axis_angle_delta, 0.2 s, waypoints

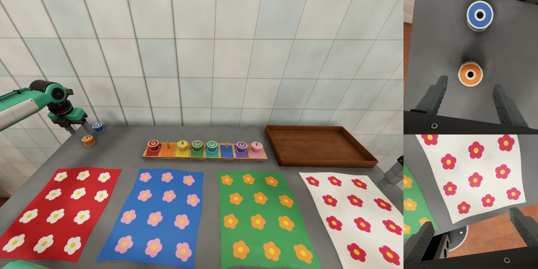R 426 -389 211, 0 0 -100, 0 -100 0, 110. L 595 639 73, 19 5 -98, 19 -98 -1, 66. Base. Head 11 39. Camera 138 17 526, 76 15 -63, 20 -98 0

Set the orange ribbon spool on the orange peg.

right position: 0.0 0.0 0.0
left position: 0.6 0.1 -3.1
base: 0.0 -0.1 0.0
head: -0.4 0.6
